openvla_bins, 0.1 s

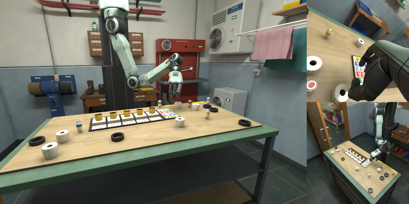R 142 -21 859, -2 98 21, -17 20 -96, 23, tips 22 27 128, 22 86 130, 8 52 89, -13 48 79. Base. Camera 300, -2 -96 -27

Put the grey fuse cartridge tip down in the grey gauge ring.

145 126 136 130 125 126 50 128 128 128 128 128 128 128 128 128 128 128 128 128 128 128
